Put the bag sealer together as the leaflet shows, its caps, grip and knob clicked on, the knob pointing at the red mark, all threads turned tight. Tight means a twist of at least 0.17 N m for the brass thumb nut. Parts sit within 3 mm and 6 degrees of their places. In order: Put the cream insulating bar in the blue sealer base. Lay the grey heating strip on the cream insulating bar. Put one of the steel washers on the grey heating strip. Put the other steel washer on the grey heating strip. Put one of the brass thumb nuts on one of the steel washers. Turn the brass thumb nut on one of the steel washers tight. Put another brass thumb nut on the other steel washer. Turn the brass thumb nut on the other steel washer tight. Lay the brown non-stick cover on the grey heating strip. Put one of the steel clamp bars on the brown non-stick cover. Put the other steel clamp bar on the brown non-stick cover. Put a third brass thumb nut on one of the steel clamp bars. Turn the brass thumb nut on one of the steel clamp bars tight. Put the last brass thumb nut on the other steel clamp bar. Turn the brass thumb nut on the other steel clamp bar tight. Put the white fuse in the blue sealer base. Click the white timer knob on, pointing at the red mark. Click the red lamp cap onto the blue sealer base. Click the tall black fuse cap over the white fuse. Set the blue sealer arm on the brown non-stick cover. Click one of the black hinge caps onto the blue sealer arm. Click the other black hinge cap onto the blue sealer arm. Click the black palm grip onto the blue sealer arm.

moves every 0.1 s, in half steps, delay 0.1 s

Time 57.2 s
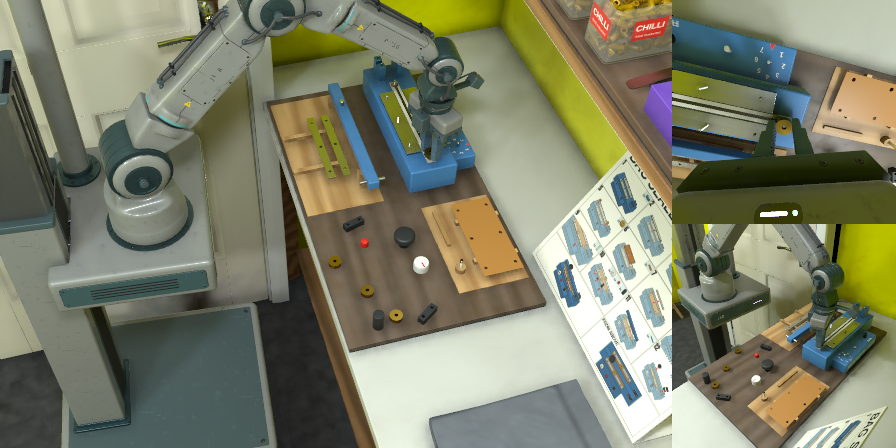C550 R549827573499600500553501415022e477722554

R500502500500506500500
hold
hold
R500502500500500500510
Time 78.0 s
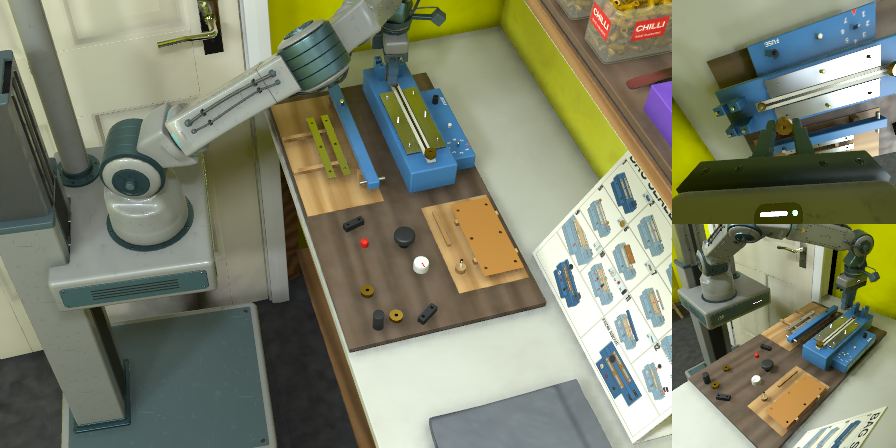C550 R530816619499600499515499401023e495740541

R509540535499470498500
R504534511
R499518498502500499500
hold
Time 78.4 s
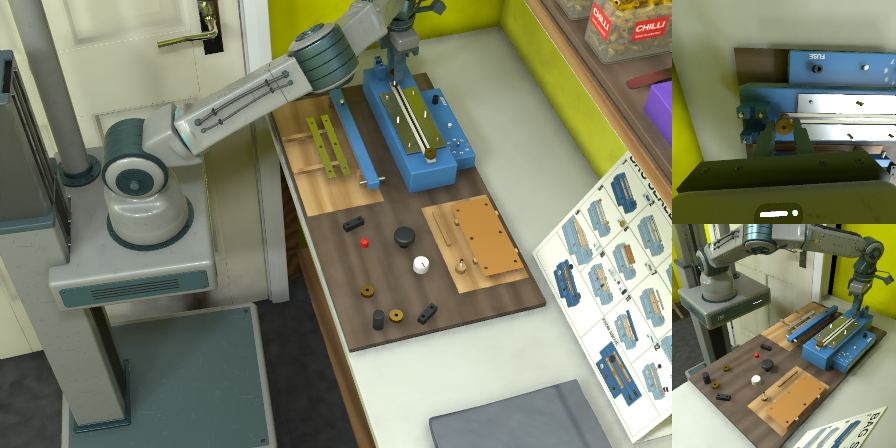C550 R532823628500600499539499408023e497748548

R500500500
hold
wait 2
R500502500
R500504500500502500500
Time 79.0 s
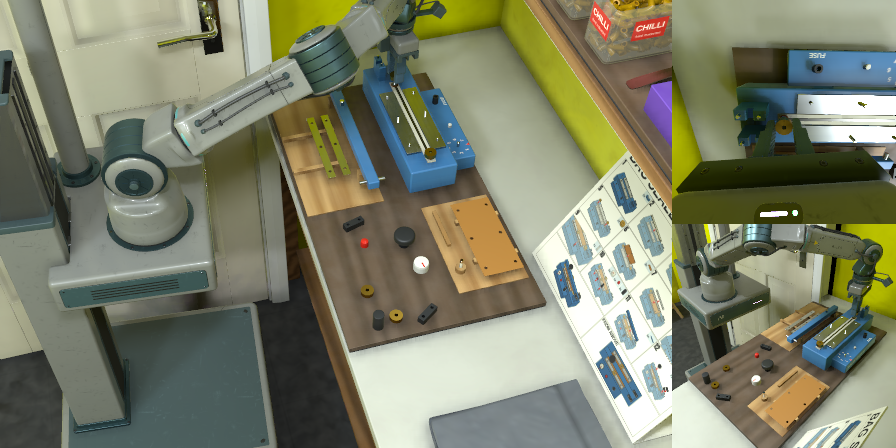C550 R533824627499600500538500408023e498748548

R499506498500512500500
R499504498500522500500e503504497
R500502500502528499500
R500504500502528499500
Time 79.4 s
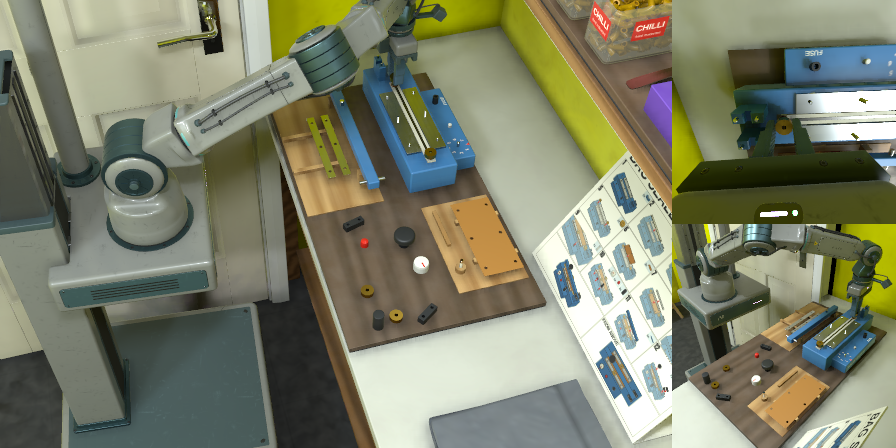C550 R532825627500600500531500405023e498748548

R500504500500528500500
R500504500500526500500
R500504500500518500500
R500504500
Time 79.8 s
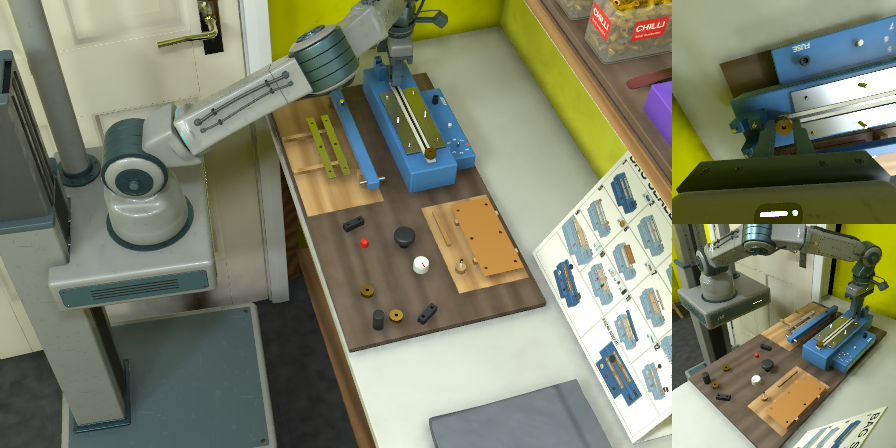C550 R532825627500600500511500401023e498748548

R500504500
R500502500
hold
hold
R500502500500534500500
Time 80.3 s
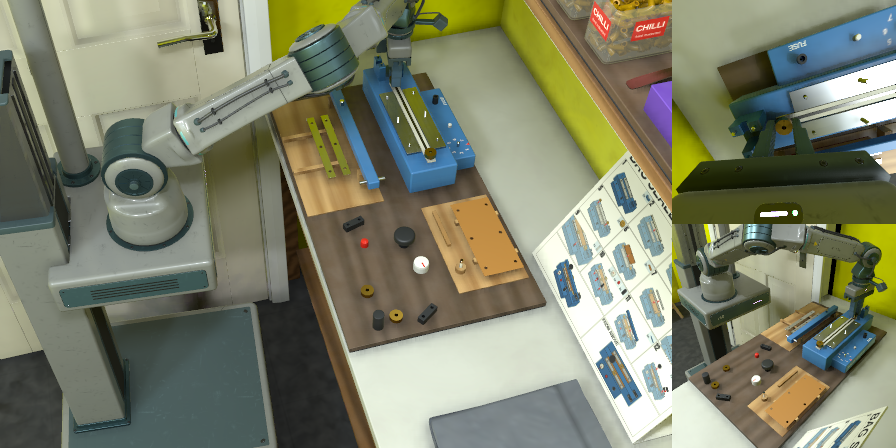C550 R532826627500600500508500400023e498748548

R500502500500570500500
R500502500500596500500
R500502500500608500500
R500502500500612500500e486482515
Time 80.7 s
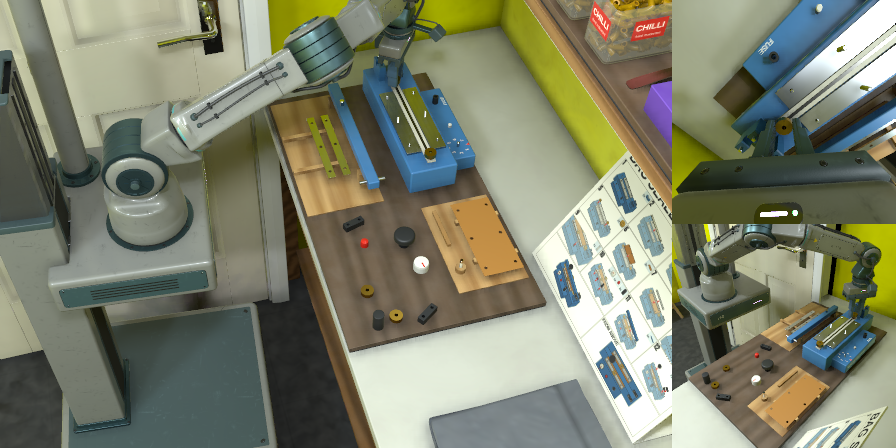C550 R532826627499600500457500410023e496745550

R500502500498614501500
R501502502500614500500
R501502502500614500500
R501502502500614500500e485484518
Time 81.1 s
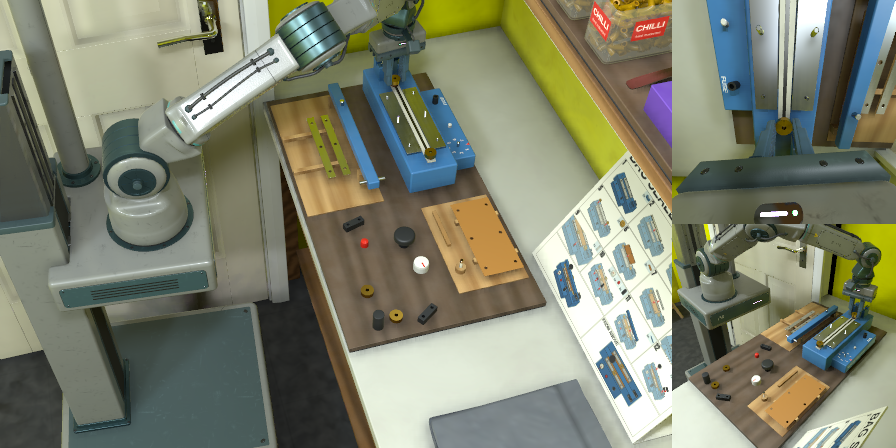C550 R532826627499600500405499470022e492740553

R501502502500614500500
R501502502500614500500
R501500502500614500500
R501500502500614500500
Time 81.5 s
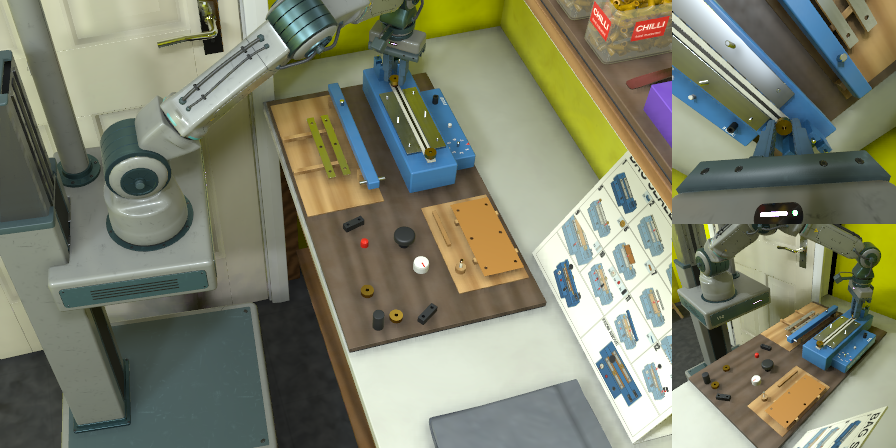C550 R532826627499600500413499549022e488737557

R501500502500614500500
R501500502500614500500e482488521
R501500502499614498500
R501500502500614500500
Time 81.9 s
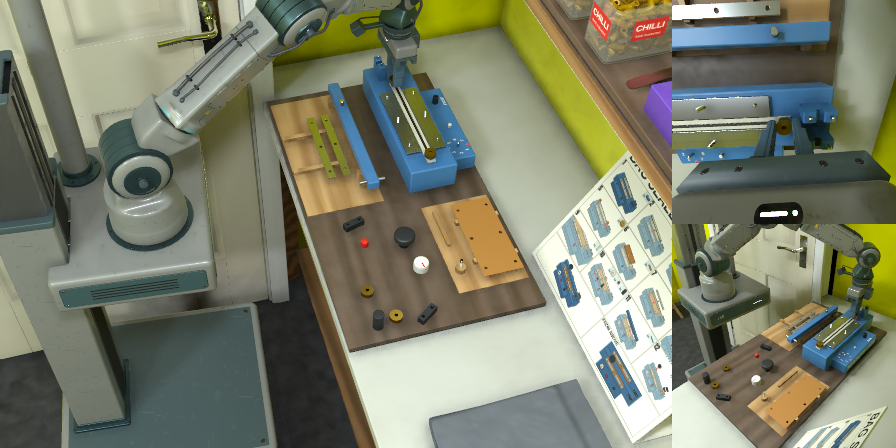C550 R532826627499600500477500597022e484733562

R500500500500614500500
R500500500500614500500
R502500499500614500500e482494521
R502500499500614500500
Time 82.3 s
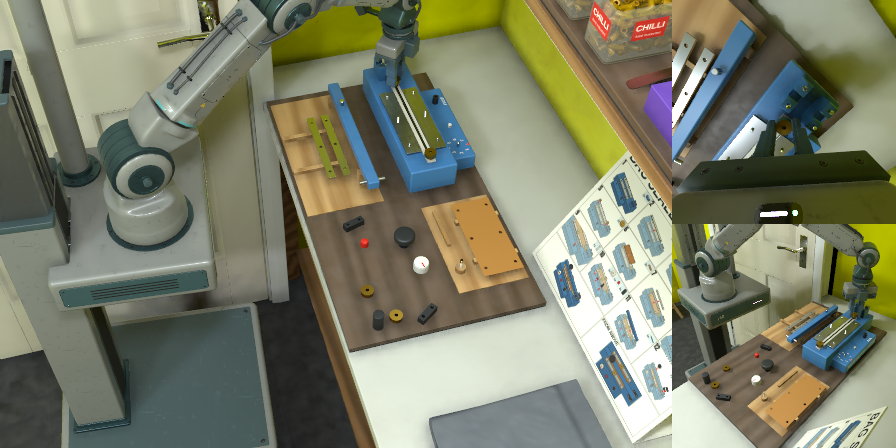C550 R532827627499600500556500583022e479731567

R502500499500614500500
R500500500500614500500
R500500500500614500500
R500500500498614501500e484498522
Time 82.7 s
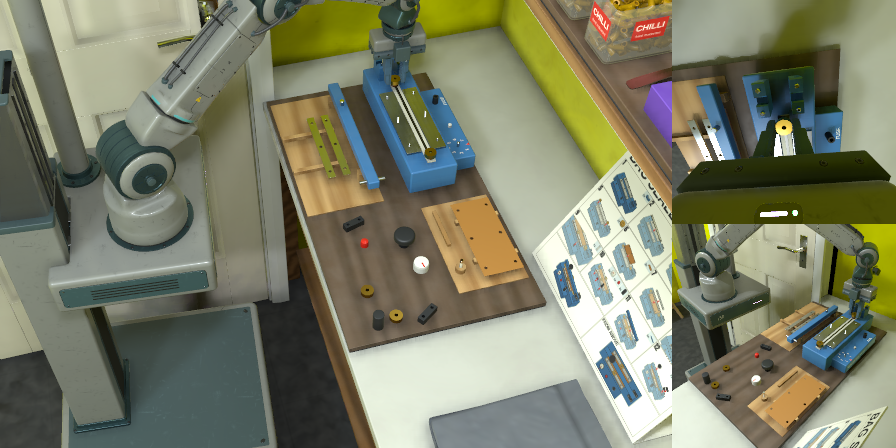C550 R532827627499600500599501515022e475730572

R500498500498612501500
R500498500500594500500
R500498500500570500500
R500498500500540500500
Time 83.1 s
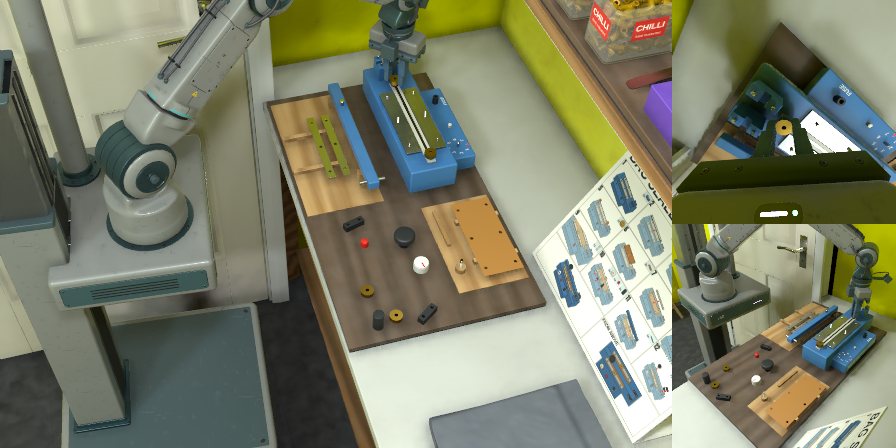C550 R532827627499600500584501445022e471729577

hold
hold
hold
R502498499500500500510
R502498499500500500506
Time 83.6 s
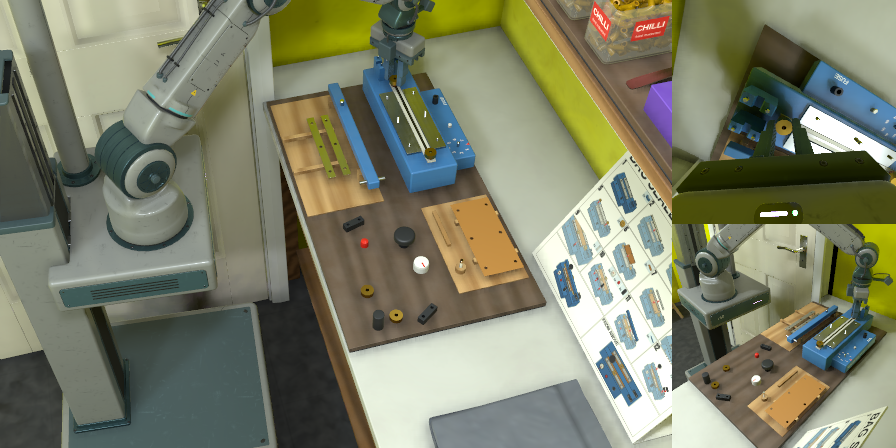C550 R532827627499600500577501436022e470729578

hold
hold
R497500499500482500500
R497502499500448500500
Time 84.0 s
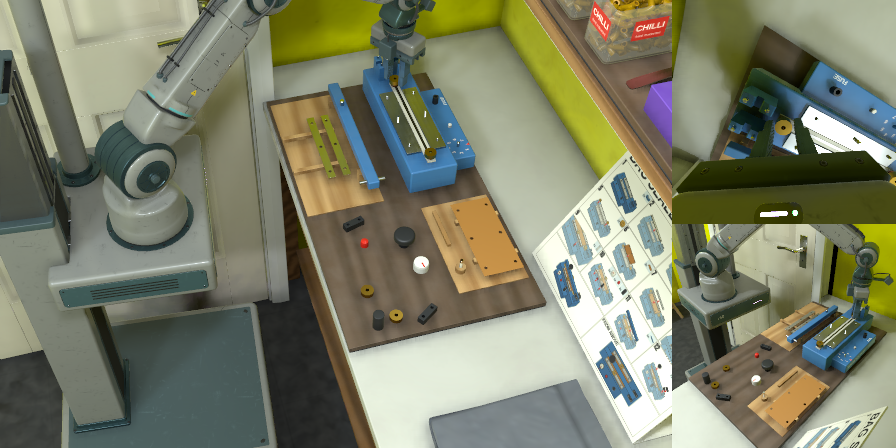C550 R532826627499600500577501436028e471729578

R500500500500418500500
R500500500500398500500
R500500500500388500500
R500500500500386500500
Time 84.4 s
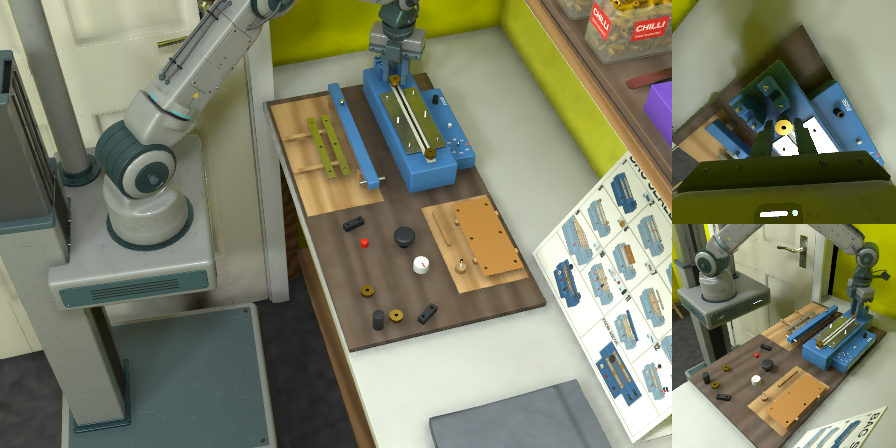C550 R532827627499600500599501483028e473729575

R500500500500386500500
R500500500500386500500
R500500500500386500500
R500500500500386500500
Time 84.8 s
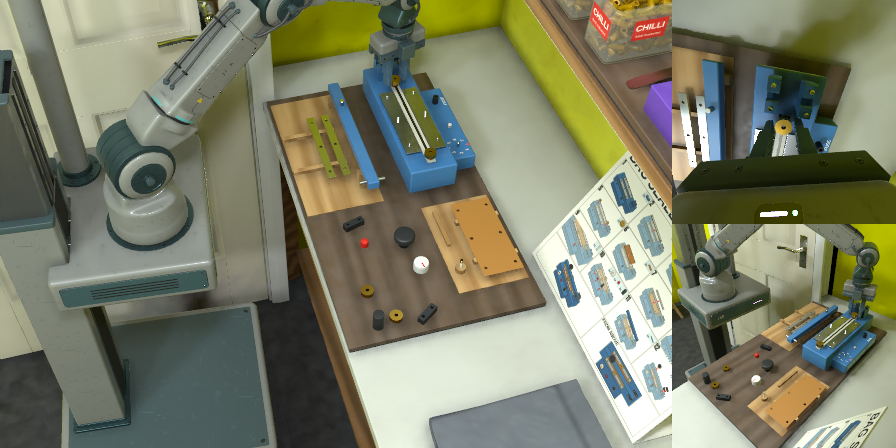C550 R532826627499600500579501561028e477730570

R498502501500386500500
R497502499500386500500
R499500498500386500500e526512470
R502498499500386500500
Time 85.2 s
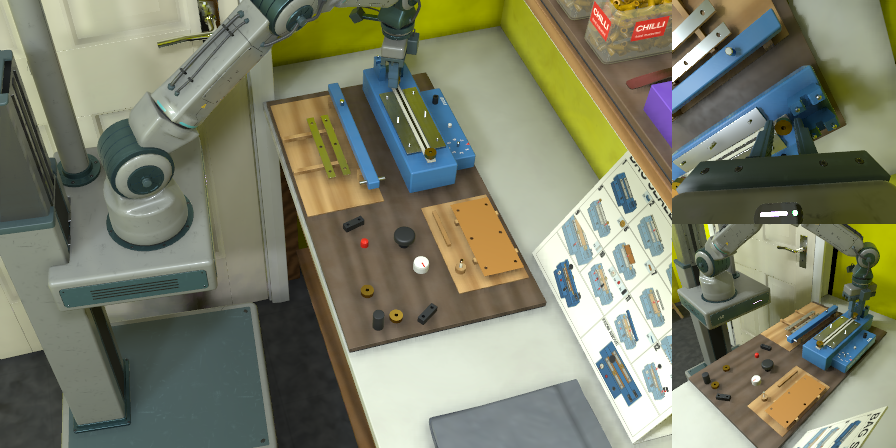C550 R532827628500600500509500600028e480731566

R502500499501386502500
R500500500498386501500
R500500500500386500500
R500500500500384500500
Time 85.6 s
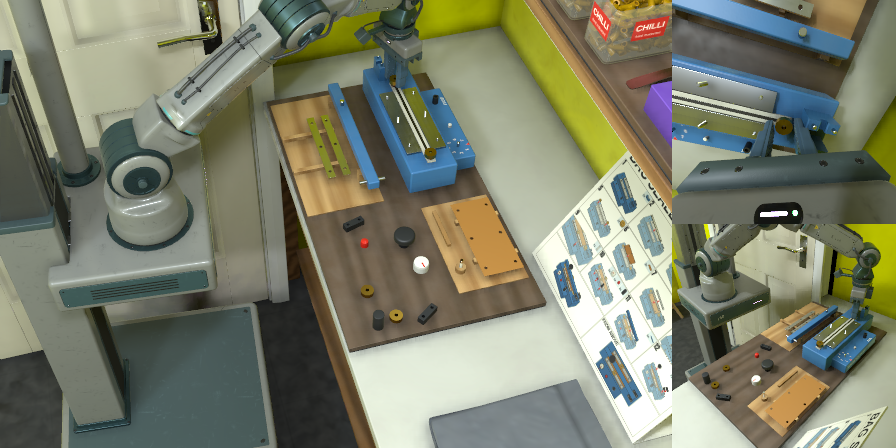C550 R532826627499600500433500574028e485734560

R501500497500386500500
R500500500500386500500e524522475
R498500501500386500500
R502500499500386500500
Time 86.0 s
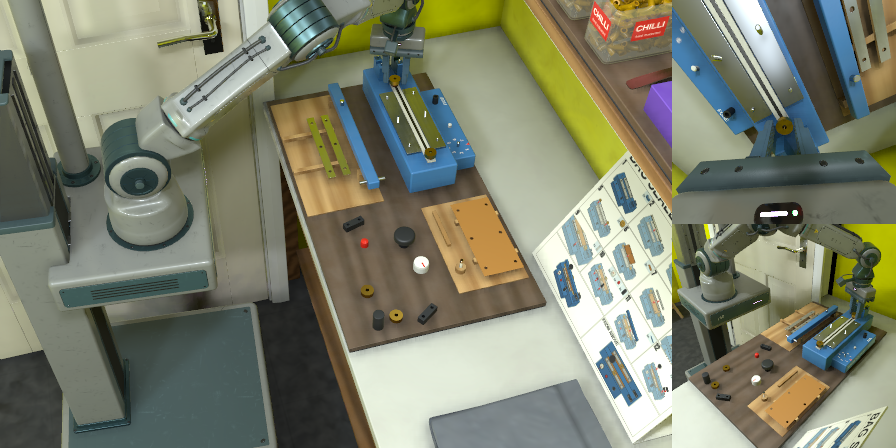C550 R532826627499600500400499501028e490738556

R500500500500386500500
R500500500500386500500
R499500498500386500500
R500500500500386500500e519526481
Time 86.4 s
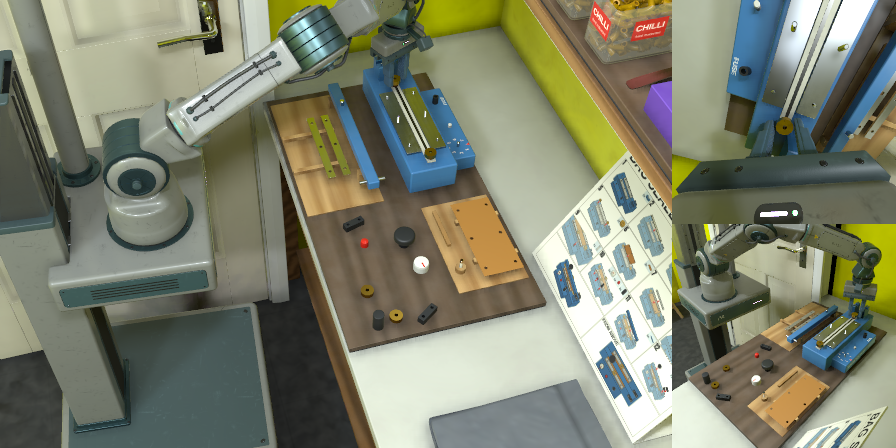C550 R532826627499600500432499427028e493742552

R500500500500396500500
R500500500500416500500
R500498500500444500500
R500500500
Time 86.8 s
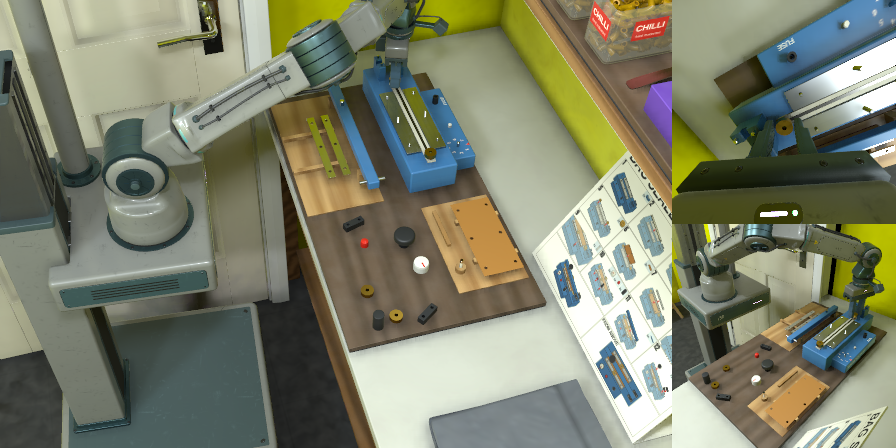C550 R533826627499600500498500400028e497746549

R500500500500494500500
hold
hold
R500500500500500500472
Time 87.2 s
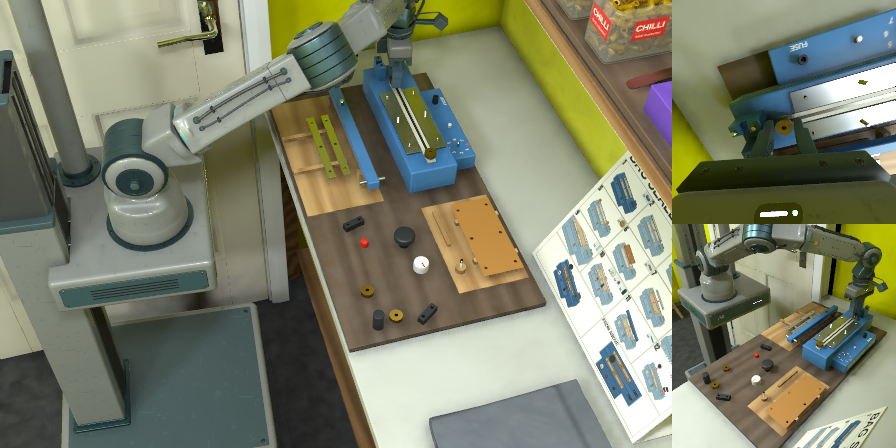C550 R532826627499600500510500400028e497747549

hold
hold
hold
R500500500500520500500
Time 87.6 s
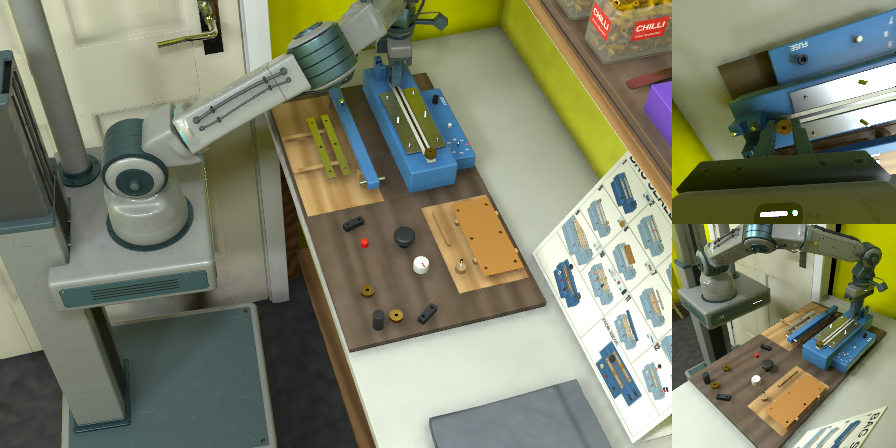C550 R532826627499600500510500400022e497747549

R500500500500552500500
R500502500500582500500e492486507
R500502500500602500500
R500502500500612500500
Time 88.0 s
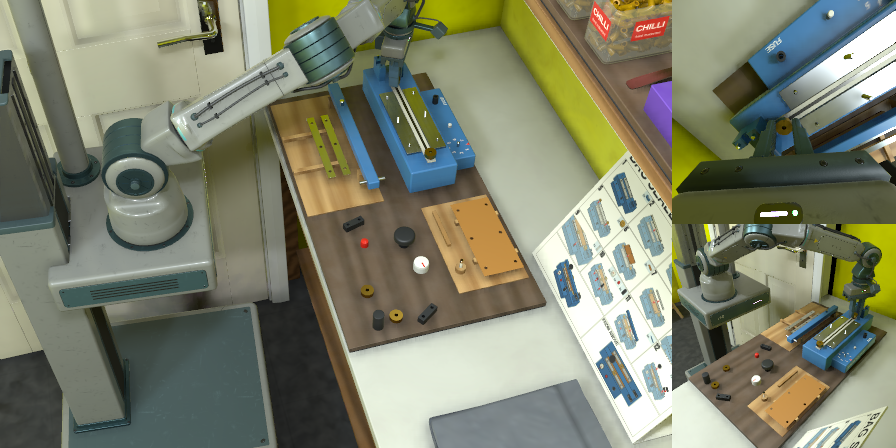C550 R532826627499600500477500403022e496745550

R500502500500614500500
R501502502500614500500e482482516
R501502502500614500500
R501502502500614500500
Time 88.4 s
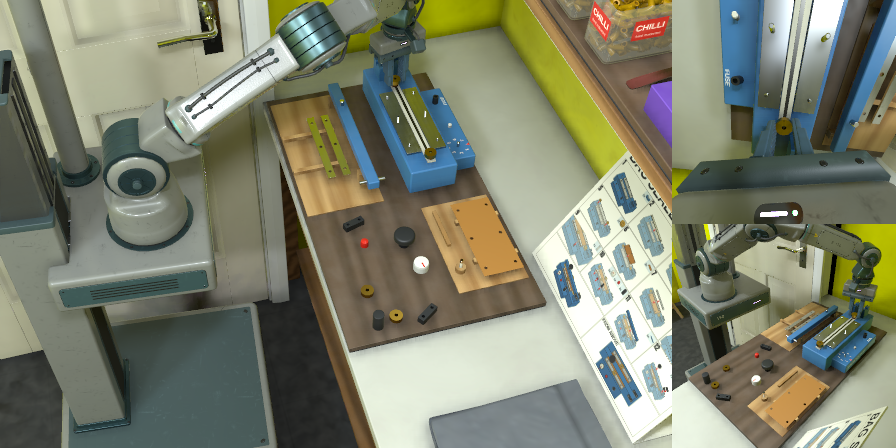C550 R532826627499600500409499459022e492740553

R501502502500614500500
R501502502500614500500e483484518
R501502502500616500500
R501502502500616500500
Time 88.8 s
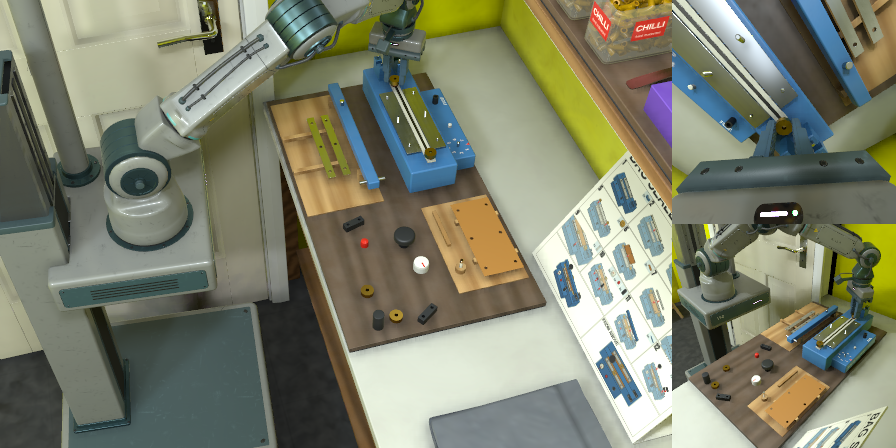C550 R532826627499600500408499539022e488736557

R501502502500614500500
R501502502500614500500
R501502502500614500500e482490523
R501502502500614500500
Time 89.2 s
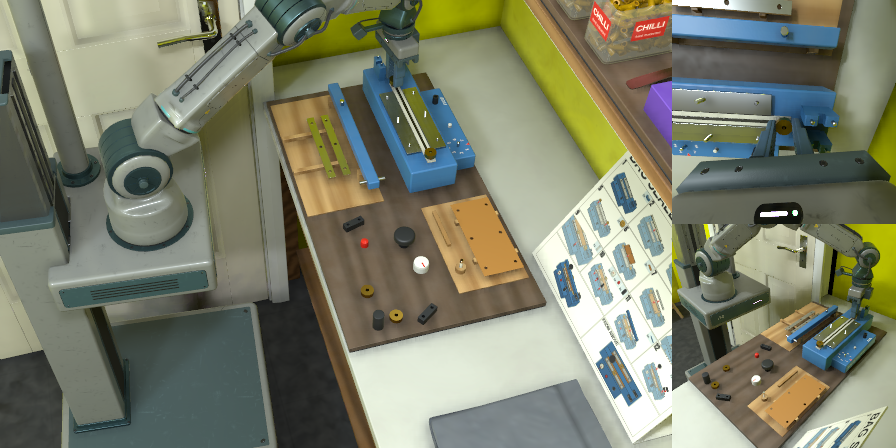C550 R532826627499600500467499594022e484733562

R501502502500614500500
R501500502500614500500
R501500502500614500500
R500500500500614500500
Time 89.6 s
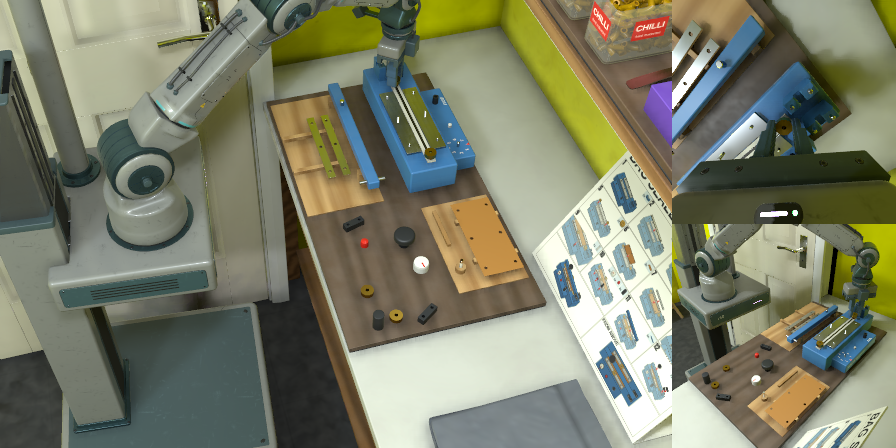C550 R532827627499600500547500588022e479731567

R502500499500616500500e484496522
R502500499500616500500
R502500499500614500500
R500500500498614501500
